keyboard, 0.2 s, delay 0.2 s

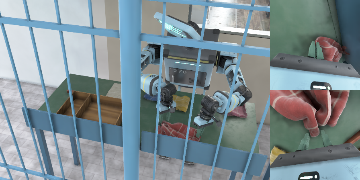R 179 1132 1299, -5 100 -3, -87 -6 -49, 40. L 357 1115 1151, -17 98 -10, -83 -20 -53, 2. Base. Camera 1170, 0 58 82, 100 0 0

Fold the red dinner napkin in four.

R> f5 z4 L> x2
